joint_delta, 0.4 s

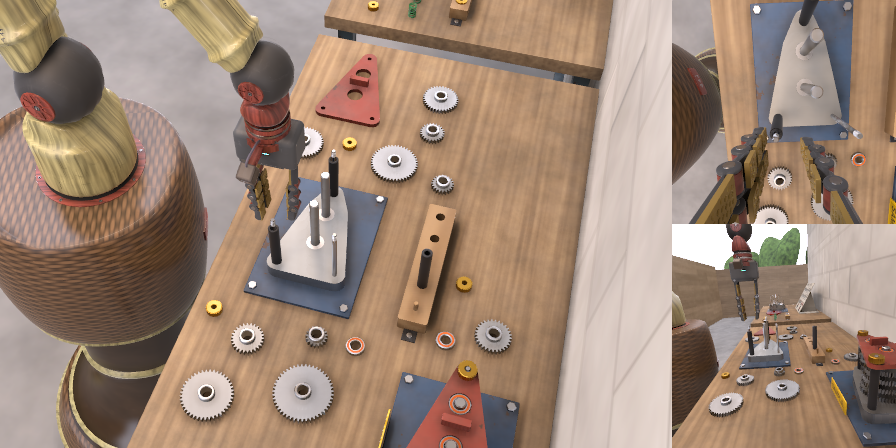R joints 23 -15 33 124 0 38 -93, 343 -130 1033, 1 0 -100, 94 -34 1, 36. Torso joints 263. Camera 385 -898 2018, 4 59 -80, 100 -6 0

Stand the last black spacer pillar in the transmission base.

R482610483373500537517500
